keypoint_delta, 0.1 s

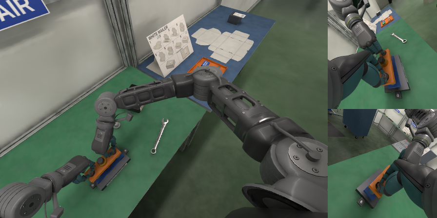R -220 584 176, 0 100 -1, -37 0 -93, 4, tips 15 33 124, 16 59 125, 6 45 63, -10 42 56. L -287 584 91, -1 100 0, -37 0 -93, 4, tips 14 -33 124, 16 -59 125, 7 -44 63, -10 -42 56. Base. Camera 702, 0 83 55, 100 0 0

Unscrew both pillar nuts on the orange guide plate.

R501500500492500498508500503t502517494i503483493m500500500r500500500 L500500501510500503494500497t503485495i502514494m500500500r500501500 B500500500
